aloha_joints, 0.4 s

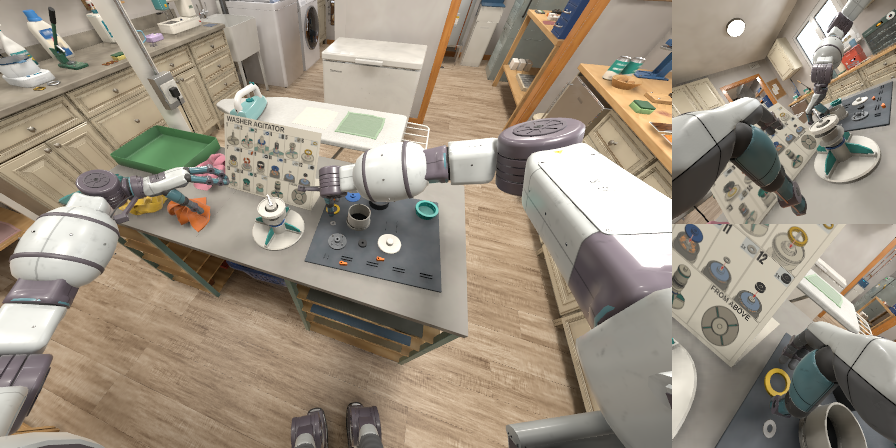R joints 93 29 -109 93 37 -67 100, 754 -63 40, 0 0 -100, 97 -25 0, 60, tips 21 17 153, 34 98 155, 10 98 154. L joints 40 46 -14 79 117 -69 -75, 717 345 174, 22 -55 -80, -31 74 -60, 119, tips 21 14 152, 30 -130 154, 6 -130 154. Torso joints 533. Base. Head -6 52. Camera 148 -8 702, 61 -7 -79, -11 -99 0
[0.696, 0.798, -0.249, 1.376, 2.040, -1.208, -1.309, 1.00, 0.021, 0.014, 0.152, 0.030, -0.130, 0.154, 0.006, -0.130, 0.154, 1.630, 0.504, -1.909, 1.625, 0.652, -1.174, 1.742, 0.51, 0.021, 0.017, 0.153, 0.034, 0.098, 0.155, 0.010, 0.098, 0.154, 0.533, 0.000, 0.000, 0.000, -0.109, 0.913]

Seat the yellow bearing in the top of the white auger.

[0.696, 0.797, -0.249, 1.374, 2.040, -1.208, -1.311, 1.00, 0.021, 0.014, 0.152, 0.030, -0.130, 0.154, 0.006, -0.130, 0.154, 1.617, 0.501, -1.911, 1.615, 0.637, -1.166, 1.749, 0.51, 0.021, 0.018, 0.153, 0.034, 0.098, 0.155, 0.009, 0.097, 0.154, 0.533, 0.000, 0.000, 0.000, -0.109, 0.913]
